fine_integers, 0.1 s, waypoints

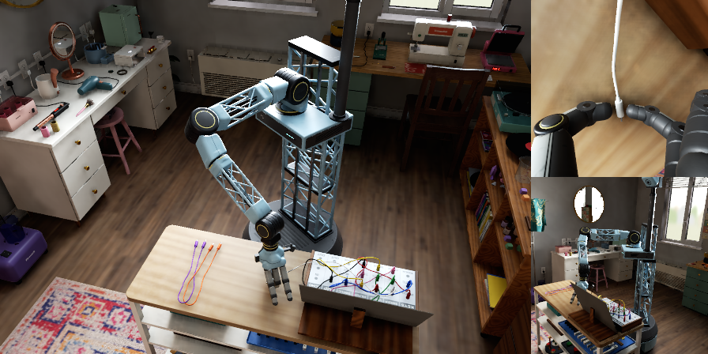R 538 491 10, 5 13 -99, 32 94 14, 20, tips 0 -23 158, 30 121 160, 0 20 160, -30 125 157. Base. Camera 1189 1318 1410, -46 -62 -63, -80 60 0
53814,49134,999,5164,30648,2172,1990,0,-2282,15773,3034,12131,16002,0,2037,16020,-3034,12472,15650,0,0,0

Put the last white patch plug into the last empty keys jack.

53830,49194,665,5161,30616,2205,1987,0,-2323,15815,3034,12580,15560,0,2022,16014,-3034,12457,15632,-34,3,-9
